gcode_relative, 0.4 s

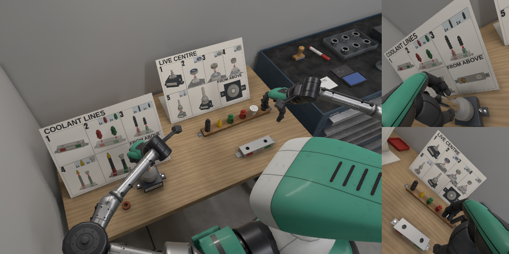R 450 -242 1094, -1 0 -100, 100 10 -1, 58, tips 14 10 124, 24 83 125, 6 83 125, -10 40 66, -21 39 59. L 500 250 1017, 0 -1 -100, -91 -43 0, 27, tips 15 -26 124, 24 -68 126, 6 -68 125, -10 -40 66, -21 -39 59. Base. Camera -101 337 1932, 57 -25 -78, -42 -91 -1

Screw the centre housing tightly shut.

T2 G91 G1 X0.1 Y0.2 Z-0.9 A0.2 B-0.2 C43.8 S27.2
